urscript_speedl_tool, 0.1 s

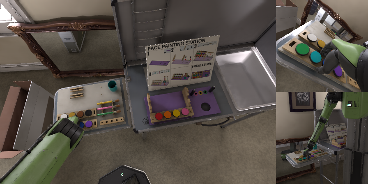R -406 929 186, 1 100 0, -17 1 99, 48, tips 15 16 124, 24 78 125, 7 78 125, -10 40 63. Base. Camera 1691, -2 91 41, 100 2 0

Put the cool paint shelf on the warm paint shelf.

speedl(in_tool([0.001, 0.001, -0.019, 0.00, 0.00, 0.00]), a=5)
rq_move(167)
set_thumb([0.000, 0.000, 0.000])
set_index([0.000, 0.000, 0.000])
set_middle([0.000, 0.000, 0.000])
set_ring([0.000, 0.000, 0.000])
set_base([0.000, 0.000, 0.00])
